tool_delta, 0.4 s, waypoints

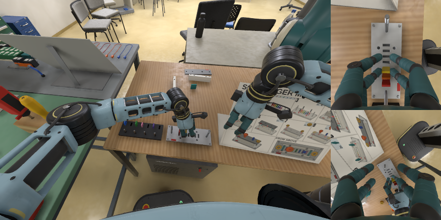R 243 379 235, 0 100 0, -59 0 -81, 48, tips 19 -32 131, 19 32 131, -19 32 131, -19 -32 131. L 114 535 286, 34 94 -4, -13 0 -99, 14, tips 19 15 131, 19 -15 131, -19 -16 132, -19 16 131. Base. Camera 589, 0 79 61, 100 0 0

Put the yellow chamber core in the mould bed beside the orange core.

R500500500500500500501t500501500i500500500m500500500r500500500 L498500506500500500501t500500500i500500500m500507497r500492497
